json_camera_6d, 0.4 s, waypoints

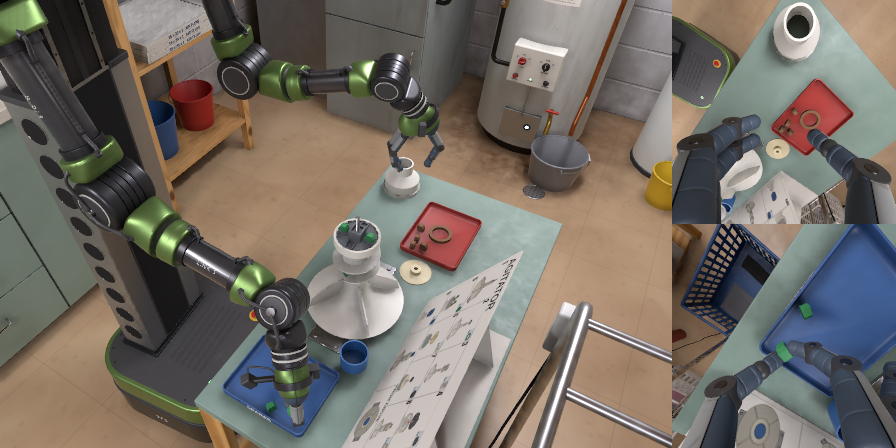R -75 336 964, -2 70 71, -21 -70 69, 50, tips 0 -9 144, 12 11 146, -12 104 128. L 182 -145 1235, 0 70 71, 100 -5 5, 51, tips 0 34 146, 12 -33 146, -12 -33 146. Base. Camera 1722, 0 -70 -71
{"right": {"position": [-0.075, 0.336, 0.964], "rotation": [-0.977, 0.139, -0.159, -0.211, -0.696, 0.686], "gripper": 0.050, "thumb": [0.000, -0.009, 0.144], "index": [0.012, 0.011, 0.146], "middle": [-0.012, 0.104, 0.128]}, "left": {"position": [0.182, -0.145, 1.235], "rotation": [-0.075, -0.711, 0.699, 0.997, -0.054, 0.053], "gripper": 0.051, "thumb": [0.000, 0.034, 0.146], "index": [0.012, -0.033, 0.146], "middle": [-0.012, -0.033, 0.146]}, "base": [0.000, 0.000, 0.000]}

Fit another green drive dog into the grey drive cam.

{"right": {"position": [-0.022, 0.173, 0.967], "rotation": [-0.914, 0.137, -0.383, -0.357, -0.722, 0.593], "gripper": 0.035, "thumb": [0.000, -0.004, 0.142], "index": [0.012, 0.003, 0.143], "middle": [-0.012, 0.103, 0.128]}, "left": {"position": [0.182, -0.145, 1.235], "rotation": [-0.075, -0.711, 0.699, 0.997, -0.054, 0.053], "gripper": 0.051, "thumb": [0.000, 0.034, 0.146], "index": [0.012, -0.033, 0.146], "middle": [-0.012, -0.033, 0.146]}, "base": [0.000, 0.000, 0.000]}
